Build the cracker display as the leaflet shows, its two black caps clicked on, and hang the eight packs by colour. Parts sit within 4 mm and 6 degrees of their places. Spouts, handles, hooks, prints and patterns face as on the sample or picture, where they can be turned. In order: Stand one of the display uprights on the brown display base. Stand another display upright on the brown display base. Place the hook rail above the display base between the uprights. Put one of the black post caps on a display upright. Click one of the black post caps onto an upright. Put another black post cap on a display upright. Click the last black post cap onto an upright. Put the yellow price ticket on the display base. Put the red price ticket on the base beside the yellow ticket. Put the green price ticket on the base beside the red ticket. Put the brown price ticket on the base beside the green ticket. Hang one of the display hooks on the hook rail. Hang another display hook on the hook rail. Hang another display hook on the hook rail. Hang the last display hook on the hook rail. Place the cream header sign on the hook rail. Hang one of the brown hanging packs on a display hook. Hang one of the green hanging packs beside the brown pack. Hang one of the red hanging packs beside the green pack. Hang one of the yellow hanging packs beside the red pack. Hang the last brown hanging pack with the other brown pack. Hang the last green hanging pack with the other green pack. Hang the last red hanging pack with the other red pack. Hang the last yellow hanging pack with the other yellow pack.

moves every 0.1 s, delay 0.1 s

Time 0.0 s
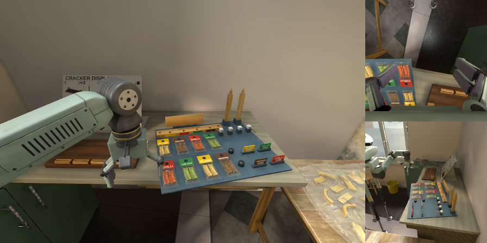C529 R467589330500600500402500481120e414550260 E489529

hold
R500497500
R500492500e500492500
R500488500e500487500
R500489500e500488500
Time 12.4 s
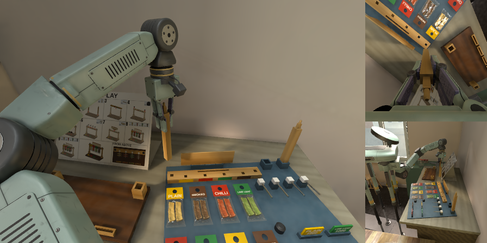C529 R484562360501600500427501432020e435539296 E489529

R443501495500489501500
R443501495500489501500
R443500495500489500500
R445500495500489500500
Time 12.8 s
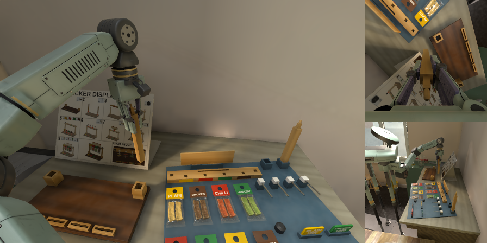C529 R460562358501600500438500421020e427540285 E489529

R444500495500489501500
R444500495500490501500
R445499495500490501500e495499487
R444499496500489501500e497497489
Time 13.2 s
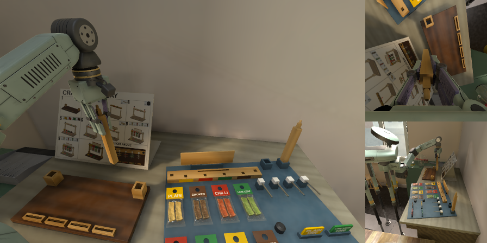C529 R436562356501600500451500413020e422543277 E489529

R445499496500489501500e499496493
R444499496500490500500e500498497
R443499496500490501500e502497501
R444499496500490501500e504496506
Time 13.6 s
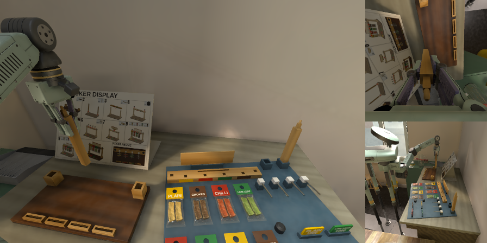C529 R412562354502600500465500406020e421542274 E489529

R445499497500489501500e507496511
R450501497500490501500e507498515
R457503498500492502500e507501516
R470510499500495502500e502505509
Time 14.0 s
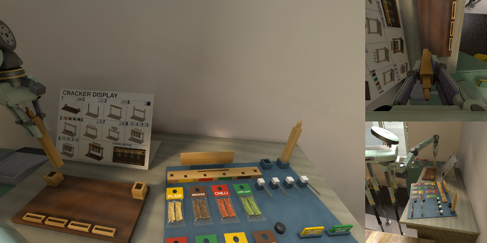C529 R389562352502600499480500402020e424541279 E489529

R482517500500497501500
R492518501
R498514501501499500500
R500507500
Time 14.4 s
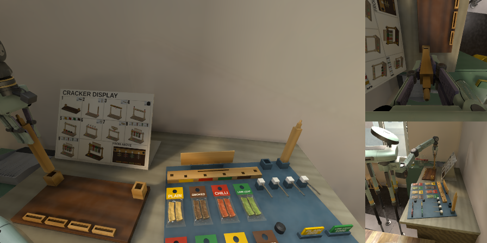C529 R383569352501600499484500401020e423544281 E489529

R500502500500500500500
hold
R501500501
hold
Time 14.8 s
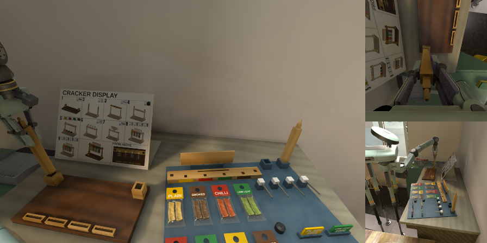C529 R382570352501600500484500401020e422545279 E489529

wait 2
R499503499
R499507499
R499511499
R500512500
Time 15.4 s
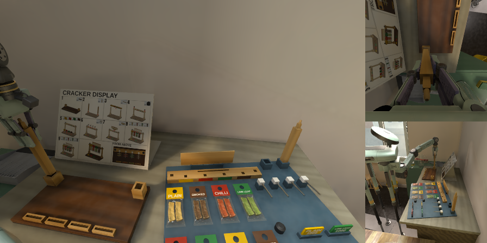C529 R382571352500600500484500401020e421545278 E489529

R500515500
R500518500499500500500
R500517500
R500513500
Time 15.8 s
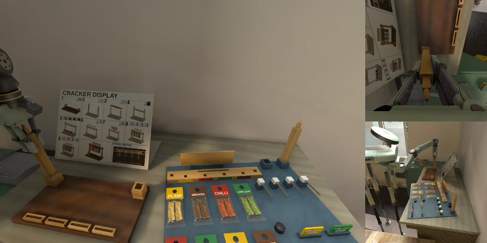C529 R382577352500600500484500401020e419548276 E489529

R500510500
R499508500
R499508500
R499508500
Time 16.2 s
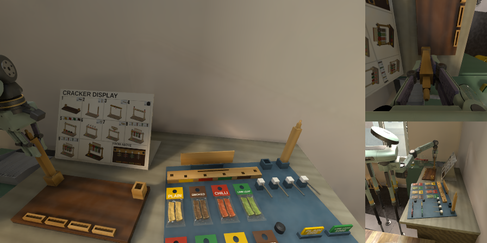C529 R382581352500600499484499401020e418550275 E489529

R499508500
R499508500
hold
hold
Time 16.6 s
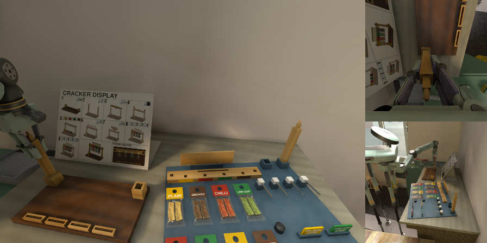C529 R382582352500600499484500401020e417551275 E489529

R499505500
R500501500500500500521
hold
hold
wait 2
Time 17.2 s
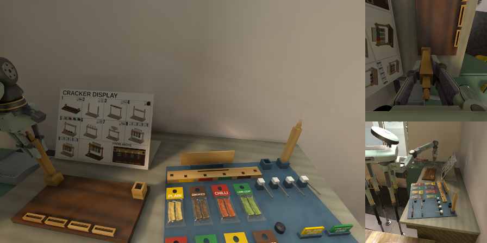C529 R382582352500600499484500401020e417550274 E489529

hold
hold
hold
hold
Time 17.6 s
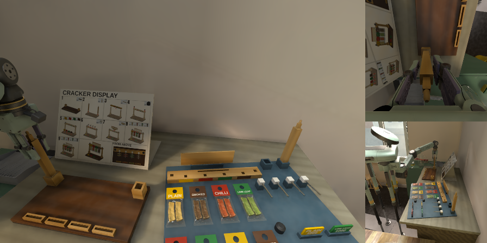C529 R382582352500600499484499401036e417550274 E489529

hold
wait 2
R500492500
R500484500
R500475500
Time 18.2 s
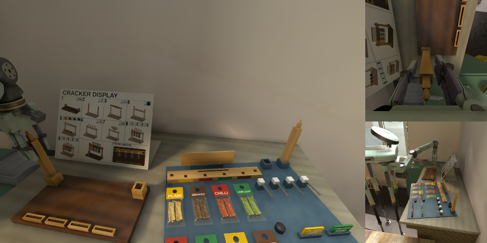C529 R382581352500600499484499401041e418550274 E489529

R501468500
R503466500
R507469499
R517477497499499500500
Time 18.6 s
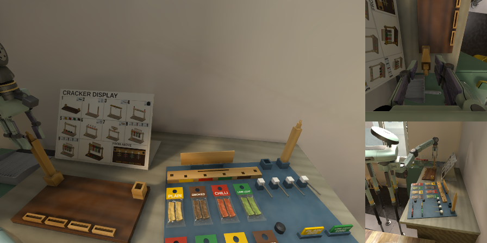C529 R383569352501600500484500401041e422544279 E489529

R528486496500499500503
R541494494500498499500
R550498495
R555502500501498499500
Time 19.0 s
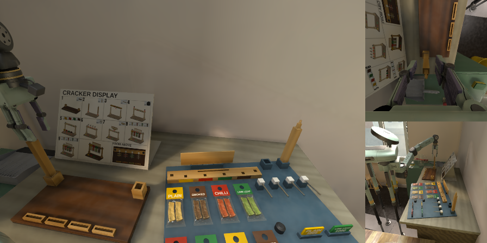C529 R394562350501600500486500401044e422540274 E489529

R556505507502498498500
R554508512e501498497
R550509515501499498500
R543508515500499498500
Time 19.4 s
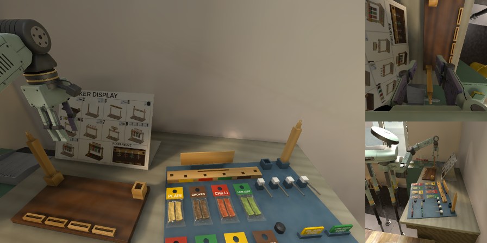C529 R416563352501600501488502401044e421539269 E489529

R535507514499499499500
R524506510498499499500
R516504506
R508502502
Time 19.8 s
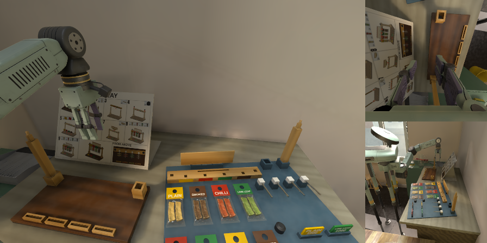C529 R431566357502600500490500401044e423538274 E489529

hold
hold
R499500501
hold
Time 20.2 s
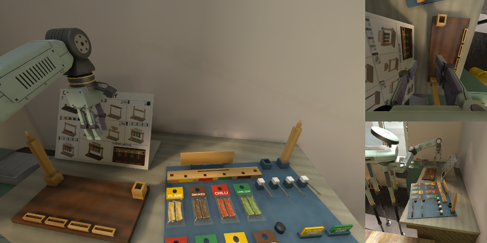C529 R434567358503600500490500401044e423538274 E489529

hold
B497494500
B494485500
B490475500
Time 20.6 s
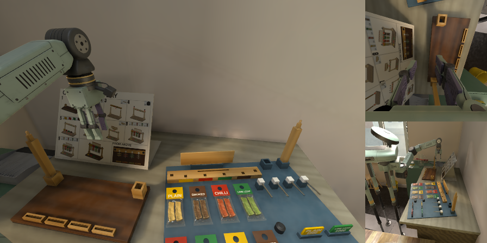C529 R433567358503600500490500401044e424538274 E489529

B488469500
B488469500
B490472501
B493480501
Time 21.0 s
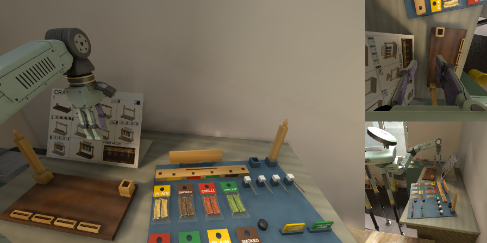C529 R433567358503600500490500401044e423539275 E489529

B496490500
hold
hold
hold
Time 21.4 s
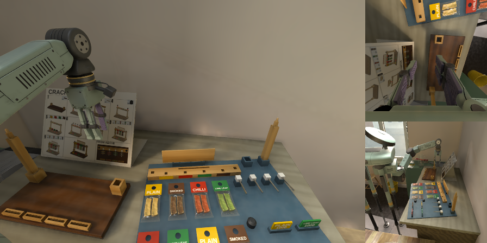C529 R433567358503600500490500401044e423538274 E489529

hold
hold
hold
R507499501
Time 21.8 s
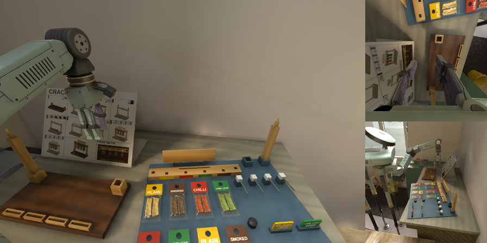C529 R433567358503600500490500401044e424539274 E489529

R516497502
R530495504500499500500
R542493505500498499500
R551492506e510496516
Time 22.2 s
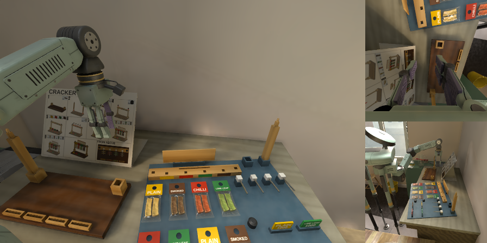C529 R442565359503600500491500400044e425537276 E489529

R553491506500499499500e509501520
R555491507500498499500
R554492507500498499500
R556492507500498499500e517500528
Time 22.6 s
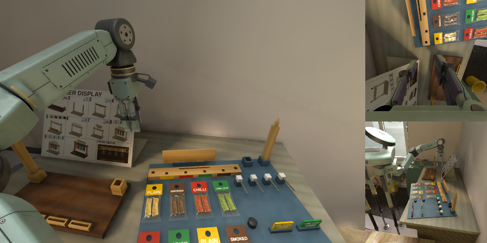C529 R465562362504600500493500400044e430536284 E489529

R556491507e518502529
R555492507500498498500
R554492506e524498526
R554492506500498499500e526502530
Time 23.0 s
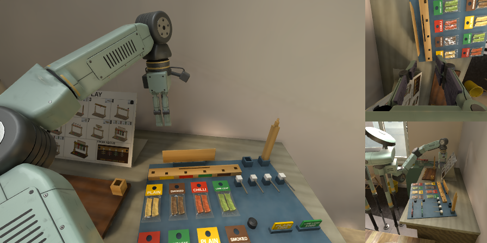C529 R489558365505600500496500400044e438534295 E489529

R554492507500498499500
R555493507
R555494507501499499500e535499525
R554495507501498498500e535505527
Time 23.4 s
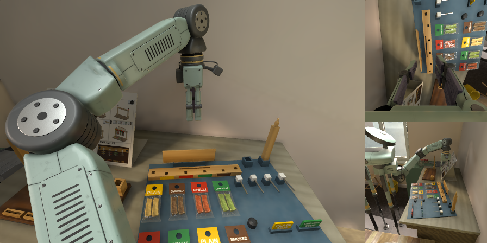C529 R512555368506600500498500400044e451533306 E489529

R555496508500498498500
R555497507500498499500
R555497507501498499500
R554498507
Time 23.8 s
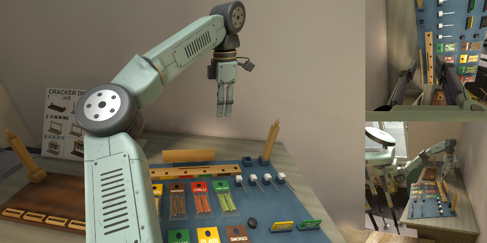C529 R536553371508600500501500400044e468534316 E489529

R554499508500499499500
R555500508500498499500
R556501508501498499500
R556501508501498498500
